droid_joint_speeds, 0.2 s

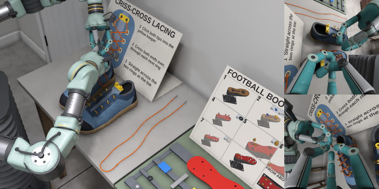R joints 82 39 -68 102 -98 50 -19, 582 -12 202, 35 84 -42, -21 -37 -91, 11, tips 0 -14 147, 12 7 146, -12 7 147. L joints 97 23 -79 59 -86 100 -110, 600 35 190, -10 -66 -74, -45 -64 63, 10, tips 0 -28 102, 5 -2 143, -5 -1 144. Torso joints 204. Base. Camera 423 -1027 1000, 22 68 -70, 95 -31 0

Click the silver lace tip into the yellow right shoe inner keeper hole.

[-0.06, -0.06, 0.02, -0.02, -0.09, -0.02, 0.68, 0.92, 0.000, 0.000, 0.000, 0.000, 0.000, 0.000, 0.000, 0.000, 0.000, 0.00, 0.00, 0.00, 0.00, 0.00, 0.00, 0.00, 0.89, 0.000, 0.000, 0.000, 0.000, 0.000, 0.000, 0.000, 0.000, 0.000, 0.000, 0.000, 0.000, 0.00]
